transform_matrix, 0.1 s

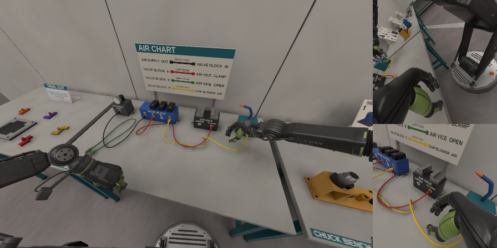R 530 -203 120, -3 42 -91, 100 8 1, 28, tips 15 25 124, 24 68 125, 7 68 125, -10 40 66, -22 39 59. L 263 302 91, 0 4 -100, 11 99 4, 28, tips 15 -25 124, 24 -68 125, 7 -68 125, -10 -41 66, -21 -40 59. Base. Camera 102 3 629, 71 4 -70, 5 -100 0
right matrix: -0.080 0.996 -0.026 0.530 0.905 0.084 0.417 -0.203 0.417 0.010 -0.909 0.120; gripper: 0.028; thumb: 0.015 0.025 0.124; index: 0.024 0.068 0.125; middle: 0.007 0.068 0.125; ring: -0.010 0.040 0.066; little: -0.022 0.039 0.059
left matrix: -0.994 0.106 -0.003 0.263 0.105 0.993 0.043 0.302 0.008 0.043 -0.999 0.091; gripper: 0.028; thumb: 0.015 -0.025 0.124; index: 0.024 -0.068 0.125; middle: 0.007 -0.068 0.125; ring: -0.010 -0.041 0.066; little: -0.021 -0.040 0.059
base: 0.000 0.000 0.000

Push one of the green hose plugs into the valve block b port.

right matrix: -0.079 0.997 -0.026 0.530 0.904 0.083 0.418 -0.204 0.419 0.009 -0.908 0.119; gripper: 0.027; middle: 0.007 0.068 0.126; little: -0.022 0.039 0.060
left matrix: -0.994 0.106 -0.004 0.264 0.106 0.993 0.044 0.301 0.008 0.044 -0.999 0.091; thumb: 0.015 -0.025 0.125; middle: 0.007 -0.069 0.125
base: 0.015 0.051 -0.047
